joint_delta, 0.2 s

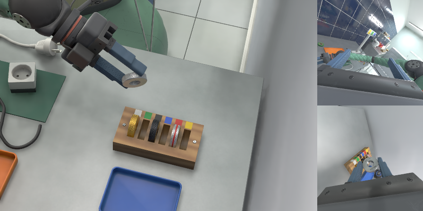R joints 18 47 -34 107 60 -32 74, 783 -237 117, 65 59 -48, 33 35 88, 44. L joints 28 9 -14 134 -92 78 6, 542 -36 545, -5 -100 -7, -90 1 43, 110. Torso joints 828. Camera 1326 -503 861, -50 31 -81, 44 90 7

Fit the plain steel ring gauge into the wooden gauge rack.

R564532440486578485332490 L500500500500501500500500
